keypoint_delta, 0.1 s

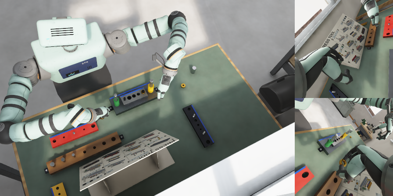R -162 1072 430, 0 100 -1, 82 1 57, 9, tips 15 24 90, 15 54 91, 5 37 55. L 97 988 516, -9 100 -1, 20 3 98, 19, tips 13 -17 90, 14 -61 91, 5 -37 63. Base. Camera 1229, 4 89 45, 100 -4 0

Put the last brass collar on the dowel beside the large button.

R532491551511501505492501500t500502499i500496499m500500500 L501500500498500496500501505t500500500i500499500m500500500 B500500500
